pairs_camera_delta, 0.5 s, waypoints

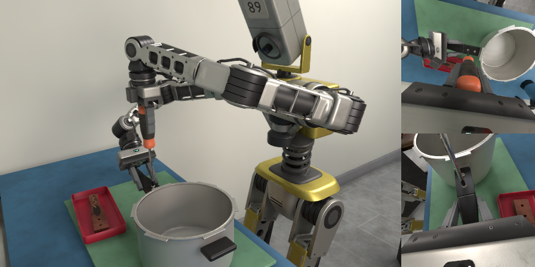R -162 154 1004, 43 83 -35, -84 22 -50, 40. L -145 -18 902, 3 93 35, 51 29 -81, 35. Base. Camera 611, -3 -94 -35

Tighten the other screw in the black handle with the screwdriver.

R: position x=+0 y=+0 z=+0 rotation rx=+0.0 ry=-0.1 rz=-0.1 grip=-10 | L: position x=+0 y=-6 z=-1 rotation rx=-1.0 ry=-28.4 rz=-10.7 grip=-10 | base forward=+0 left=+0 turn_left=+0.0
